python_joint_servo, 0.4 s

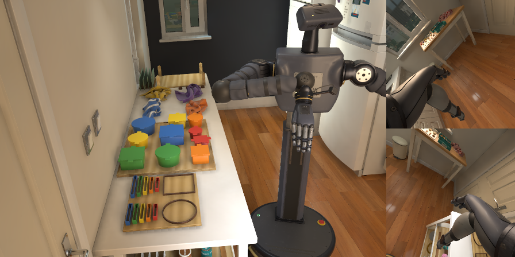R joints 91 25 -79 115 -122 98 -95, 496 -27 292, 0 0 -100, 100 0 0, 96, tips 15 -12 123, 21 106 124, 4 106 125, -13 107 122, -28 104 102. L joints 7 63 18 118 63 -89 17, 461 434 255, 0 0 -100, -100 0 0, 96, tips 15 12 123, 21 -106 124, 4 -106 125, -13 -107 122, -28 -104 102. Torso joints 782. Base. Camera 1601 -161 894, -86 -23 -45, -23 97 -5
right.servo_j([1.590, 0.437, -1.382, 2.012, -2.123, 1.715, -1.661])
right.gripper.move(0.096)
right.move_thumb(0.015, -0.012, 0.123)
right.move_index(0.021, 0.106, 0.124)
right.move_middle(0.004, 0.106, 0.125)
right.move_ring(-0.013, 0.107, 0.122)
right.move_little(-0.028, 0.104, 0.102)
left.servo_j([0.126, 1.094, 0.317, 2.055, 1.092, -1.551, 0.291])
left.gripper.move(0.096)
left.move_thumb(0.015, 0.012, 0.123)
left.move_index(0.021, -0.106, 0.124)
left.move_middle(0.004, -0.106, 0.125)
left.move_ring(-0.013, -0.107, 0.122)
left.move_little(-0.028, -0.104, 0.102)
torso.move(0.782)
base.move(0.000, 0.000, 0.000)

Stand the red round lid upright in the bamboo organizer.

right.servo_j([1.593, 0.437, -1.380, 2.026, -2.121, 1.724, -1.651])
left.servo_j([0.110, 1.090, 0.341, 2.066, 1.095, -1.558, 0.290])
base.move(0.100, 0.000, 0.000)
